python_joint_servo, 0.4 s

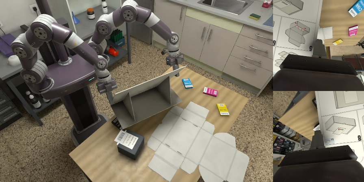R joints -49 10 32 96 -37 35 88, 390 69 235, 39 -8 -92, 18 98 -1, 0. L joints 45 28 18 81 28 41 -74, 468 498 247, 39 -5 -92, 16 99 2, 0. Torso joints 794. Base. Camera 961 -187 993, -53 40 -74, 61 79 -1
right.servo_j([-0.847, 0.178, 0.552, 1.683, -0.641, 0.618, 1.536])
right.gripper.move(0.000)
left.servo_j([0.781, 0.495, 0.317, 1.417, 0.495, 0.709, -1.295])
left.gripper.move(0.000)
torso.move(0.794)
base.move(0.000, 0.000, 0.000)

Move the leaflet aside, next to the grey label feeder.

right.servo_j([-0.850, 0.183, 0.542, 1.674, -0.621, 0.607, 1.515])
left.servo_j([0.781, 0.490, 0.324, 1.426, 0.518, 0.723, -1.315])
base.move(0.001, -0.001, -0.040)
